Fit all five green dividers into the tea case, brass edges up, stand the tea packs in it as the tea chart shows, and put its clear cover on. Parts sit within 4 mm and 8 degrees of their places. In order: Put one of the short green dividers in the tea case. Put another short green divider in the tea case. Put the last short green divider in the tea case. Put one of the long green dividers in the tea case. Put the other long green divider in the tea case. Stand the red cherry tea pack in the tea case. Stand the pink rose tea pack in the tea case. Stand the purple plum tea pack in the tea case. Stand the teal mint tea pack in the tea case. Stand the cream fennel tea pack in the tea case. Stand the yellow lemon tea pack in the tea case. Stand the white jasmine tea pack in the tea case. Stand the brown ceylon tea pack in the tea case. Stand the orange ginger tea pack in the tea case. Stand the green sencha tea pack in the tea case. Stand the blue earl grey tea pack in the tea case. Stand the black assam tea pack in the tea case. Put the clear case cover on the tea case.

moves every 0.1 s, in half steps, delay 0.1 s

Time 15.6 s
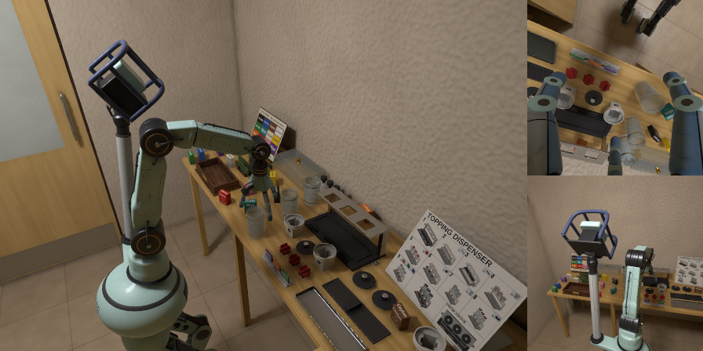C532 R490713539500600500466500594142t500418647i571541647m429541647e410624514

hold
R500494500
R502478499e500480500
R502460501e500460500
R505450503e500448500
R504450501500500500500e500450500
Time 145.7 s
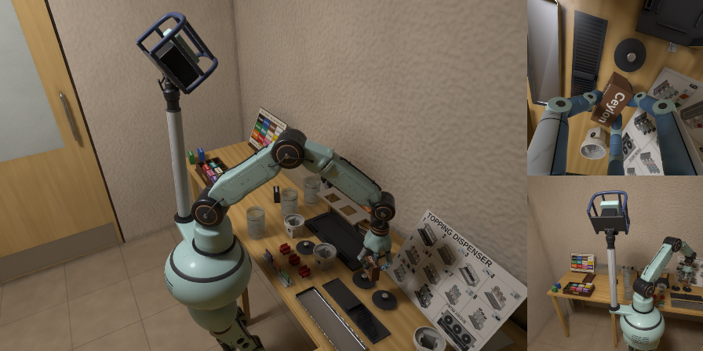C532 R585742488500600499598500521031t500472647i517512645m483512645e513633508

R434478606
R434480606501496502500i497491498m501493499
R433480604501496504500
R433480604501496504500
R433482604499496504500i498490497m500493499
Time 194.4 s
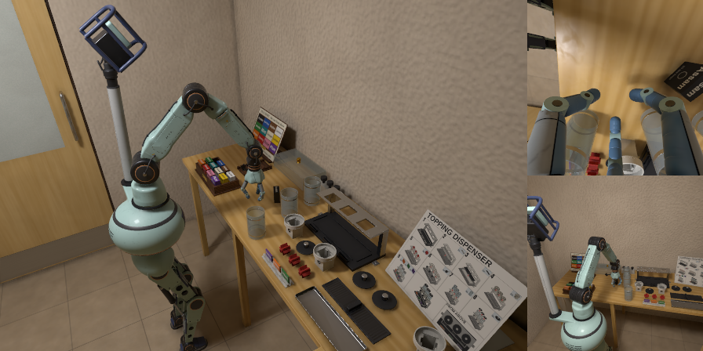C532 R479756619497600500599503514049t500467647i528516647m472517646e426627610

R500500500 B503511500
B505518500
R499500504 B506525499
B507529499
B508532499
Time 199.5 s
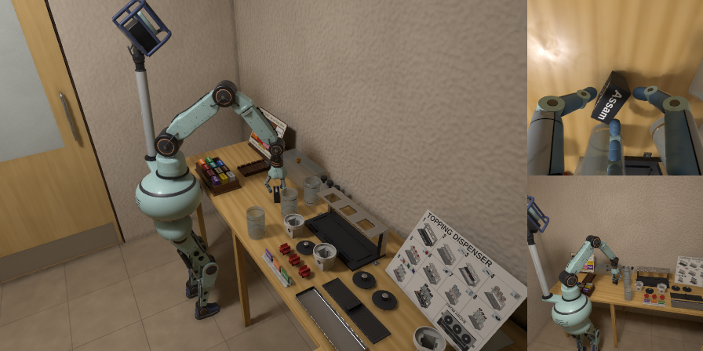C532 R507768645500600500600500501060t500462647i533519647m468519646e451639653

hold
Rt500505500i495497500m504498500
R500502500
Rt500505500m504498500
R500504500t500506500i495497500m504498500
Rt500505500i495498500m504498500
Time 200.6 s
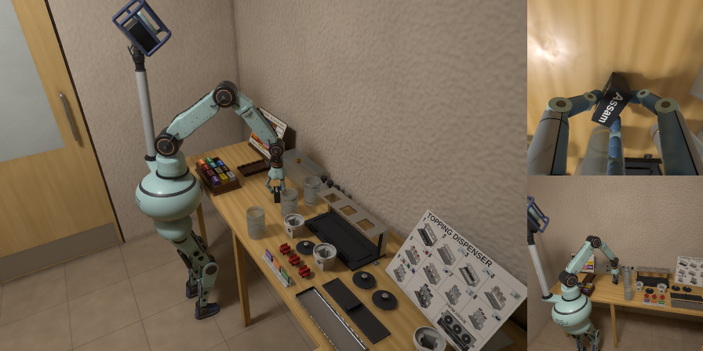C532 R507769645500600500600500501041t500471647i523514647m476515647e452639653

R500474500m505497500
R498452501t500500501m505496499
R487442512499498502500m505496499
R472440526499494502500t500501499i498499499m502498499
R451442549499492502500t500506498i494497498m504497498
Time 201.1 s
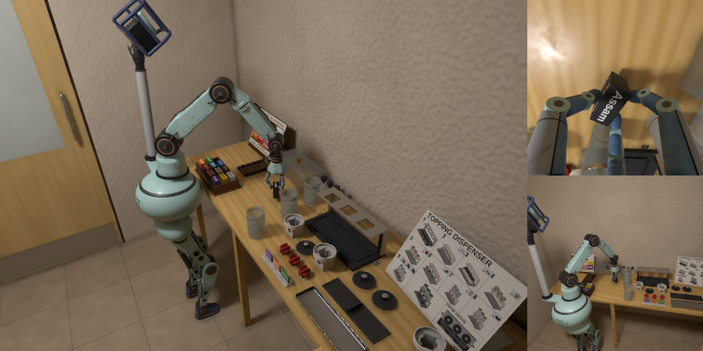C532 R505759647500600500600500502039t500468648i524514647m481512647e445631655

R433444566499492502500t500510496i490494496m507495496
R422452576499492502500t500511497i490493496m510493495
R417460581501492504500t500510497i493494497
R418466585501492504500t500510497i496495499m507491497
R418474585499490504500i498495499m503492498
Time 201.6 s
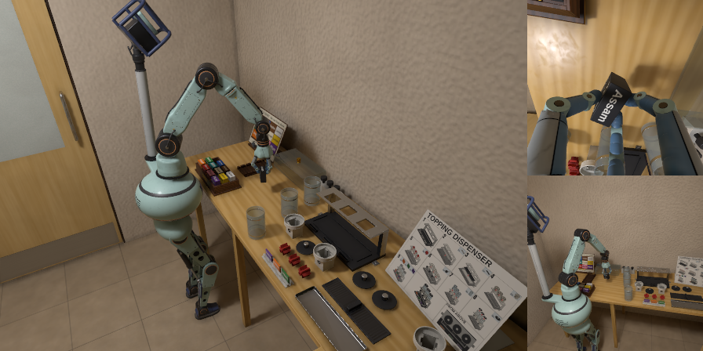C532 R486746666499600499599502510029t500470646i517511645m487511645e427617664

R417482588499488504500m502491498
R417488590499488504500
R417492590501490504500i499494498
R415492590502490506500
R417494590502492506500
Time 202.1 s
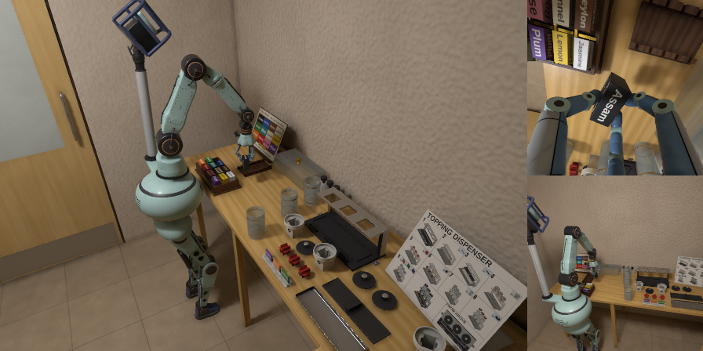C532 R466742688497600497598504519029t500470647i517511645m486511645e416612671

R417494590501492504500m501491498
R416496592501490504500
R417498590501490504500i500494499
R415500590501490504500
R415502590502490506500
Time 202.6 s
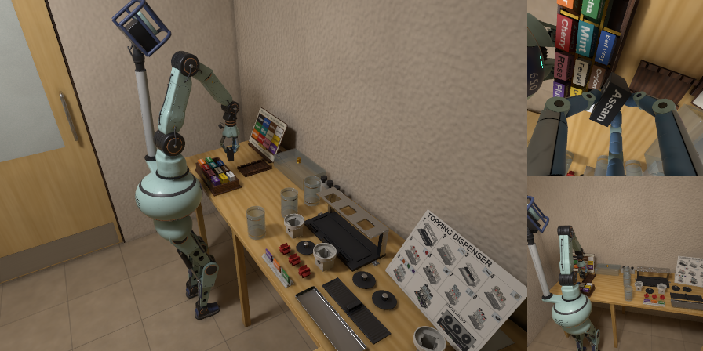C532 R444740712494600496596506528030t500470647i517511645m486510646e406610678

R419510589502486506500
R427518581500484506500i501494499
R444528561500482508500
R465532539502484508500
R485522519502490506500
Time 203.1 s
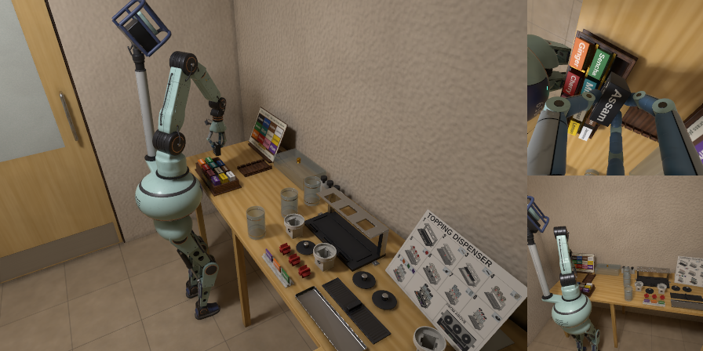C532 R424744733491599494591511540030t500469647i518510645m486510645e403613690

hold
hold
R500500500502500499500
hold
hold
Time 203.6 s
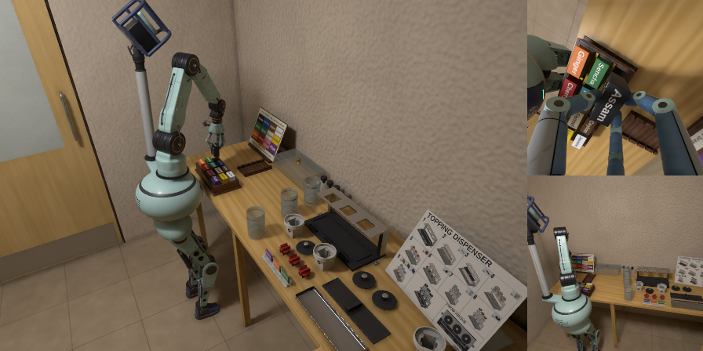C532 R422746736489599495589512544030t500469647i518510645m486510645e403614693

hold
R500506500506500498500
R502514499510502497500
R501528498508502498500
R500542500506500498500
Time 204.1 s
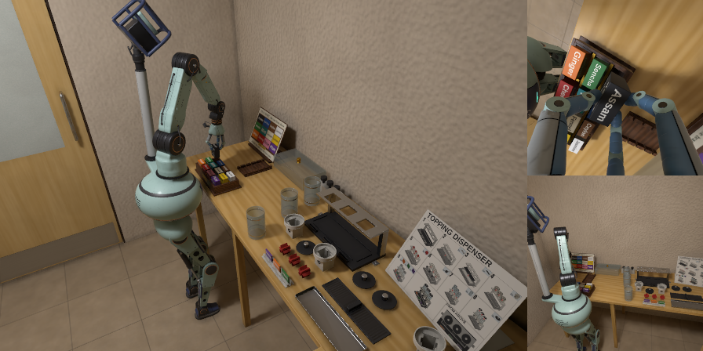C532 R422749736491600499589509544030t500469647i518510645m486510645e404614693

R500550500
R500552500
R498550501
R498548501
R498538501
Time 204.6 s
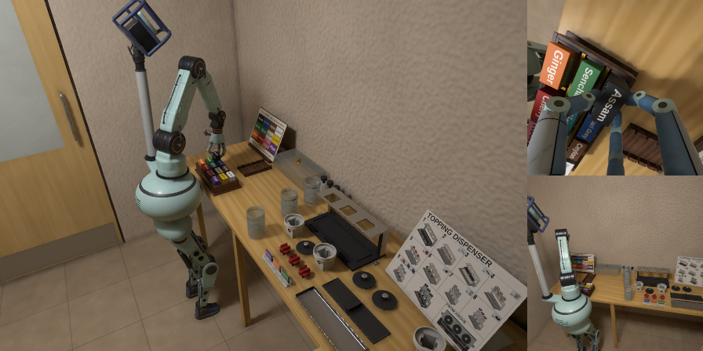C532 R422763736491600501589508544030t500469647i518510645m486510645e410622703

R499530498
R499516498
Rt500512496m499492499
hold
hold
Rt500506498i500498500m500496500
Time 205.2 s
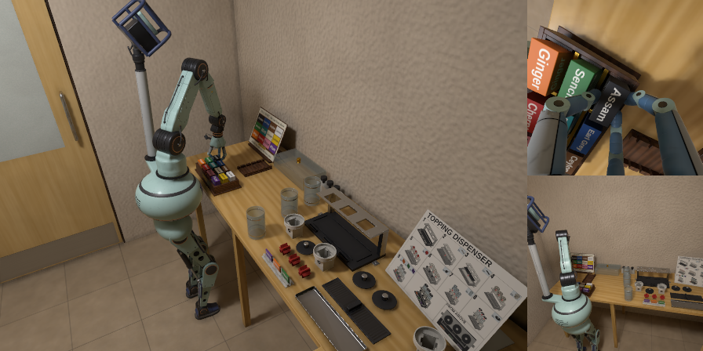C532 R422767736491600501589507544029t500469647i518509645m487510644e411624705

R501504502t500499500i500500501m501500500
Rt500498500i502501500m498501500
R501500502t500497500i504502500m496502500
R501480502t500497500i505503501m495503501
R501456502
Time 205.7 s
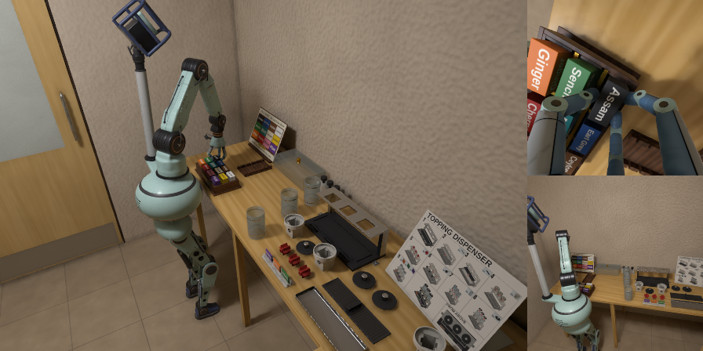C532 R422765736491600501589508544036t500464647i521511645m484511644e411623704

R500448500i502501500
R499456498t500502499i504503500m492504501
R500476500t500504500i505503501m491504502
Ri504503501
Rt500502500i503502501m495501501
